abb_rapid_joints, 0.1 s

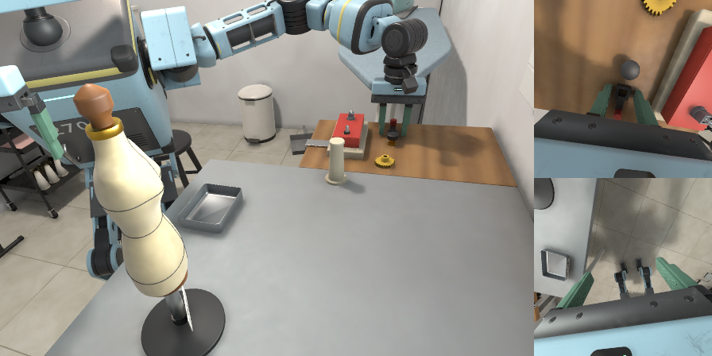R joints 152 10 -90 81 -65 98 -106, 499 5 192, 0 0 -100, 0 -100 0, 110. L joints 70 106 -48 78 108 -79 -56, 341 722 16, 4 -3 -100, -52 -86 0, 40. Torso joints 261. Base. Camera 1003 292 410, -82 14 -56, 23 97 -10
T_ROB_R: MoveAbsJ [152.2,9.6,-90.0,81.4,-64.9,97.9,-106.4], vmax, fine, tool0;
T_ROB_R: g_MoveTo 110.0;
T_ROB_L: MoveAbsJ [70.4,105.8,-48.3,77.8,108.2,-79.1,-55.6], vmax, fine, tool0;
T_ROB_L: g_MoveTo 39.5;
Set_torso [261.4];
Set_base [0.0,0.0,0.0];

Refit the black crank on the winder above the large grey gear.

T_ROB_L: g_MoveTo 20.9;
Set_base [0.0,0.2,0.0];
